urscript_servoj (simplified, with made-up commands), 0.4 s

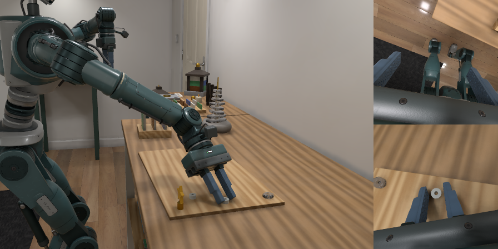R joints 76 83 -106 80 -139 56 100, 399 -715 25, 19 -68 -71, -96 -26 0, 25. L joints 102 51 -76 131 -69 102 -97, 309 170 250, 0 0 -100, 0 -100 0, 110. Torso joints 413. Base. Camera 19 -1359 387, 39 89 -25, 92 -39 2
right: servoj([1.3281, 1.4550, -1.8533, 1.3974, -2.4310, 0.9817, 1.7472])
right: rq_move(196)
left: servoj([1.7780, 0.8869, -1.3213, 2.2790, -1.1974, 1.7878, -1.6902])
left: rq_move(0)
set_torso([0.413])
set_base([0.000, 0.000, 0.0000])

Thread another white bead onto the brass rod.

right: servoj([1.3244, 1.4505, -1.8549, 1.3932, -2.4322, 0.9814, 1.7499])
right: rq_move(254)
left: servoj([1.7783, 0.8853, -1.3215, 2.2778, -1.1971, 1.7883, -1.6896])
